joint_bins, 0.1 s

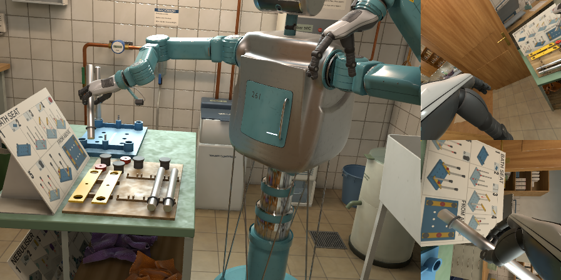R joints 87 62 -95 111 19 -94 48, 526 -451 235, 1 -75 -66, 98 -13 17, 21, tips 15 30 125, 21 66 126, 4 66 125. L joints 91 77 -30 117 99 -107 27, 354 360 474, 1 0 -100, -97 26 -1, 96, tips 15 12 123, 21 -106 124, 4 -106 125. Torso joints 352. Base. Camera 1172 852 610, -65 -69 -33, -74 66 8

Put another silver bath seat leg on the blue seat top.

128 136 125 129 118 134 117 18 128 128 128 128 128 128 128 128 128 128 128 128 128 128 128 128 255 128 128 128 128 128 128 128 128 128 128 128 128 128
